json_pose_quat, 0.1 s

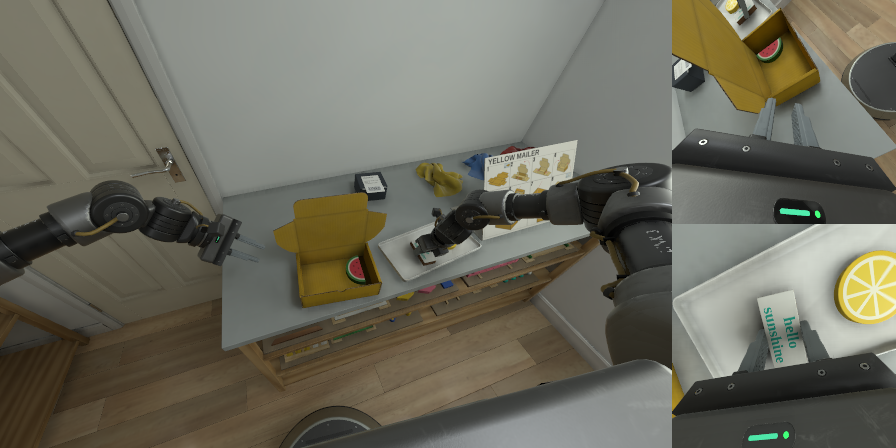R 572 -415 844, 34 2 -94, 7 -100 0, 44. L 535 112 1018, -1 -71 -71, -70 51 -50, 24. Base. Head -11 46. Camera 129 -16 1513, 68 -13 -72, -19 -98 0
{"right": {"position": [0.572, -0.415, 0.844], "rotation": [0.005, -0.984, -0.033, -0.173], "gripper": 0.044}, "left": {"position": [0.535, 0.112, 1.018], "rotation": [0.149, 0.350, -0.855, 0.353], "gripper": 0.024}, "base": [0.000, 0.000, 0.000], "head": [-0.195, 0.807]}

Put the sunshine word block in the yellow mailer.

{"right": {"position": [0.572, -0.415, 0.880], "rotation": [0.005, -0.984, -0.033, -0.174], "gripper": 0.041}}
